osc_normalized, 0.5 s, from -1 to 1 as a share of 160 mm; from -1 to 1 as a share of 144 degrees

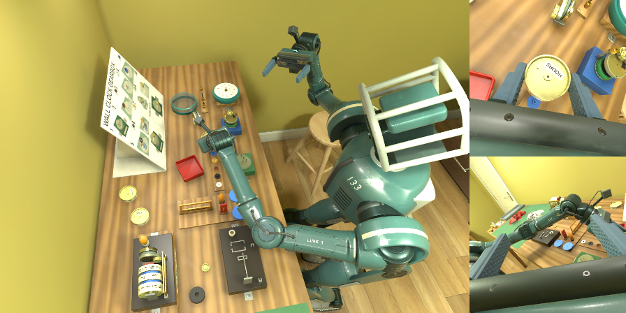R 317 -281 317, 50 86 -7, 83 -50 -23, 110. L 557 -209 76, 27 -67 -70, -83 -53 19, 57. Base. Camera 450 525 912, 1 -62 -79, -100 -4 2

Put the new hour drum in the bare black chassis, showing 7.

[0.000, 0.000, 0.000, 0.000, 0.000, 0.000, -1.00, -0.215, 0.621, 0.126, -0.032, 0.150, 0.151, 0.05, 0.000, 0.000, 0.000]
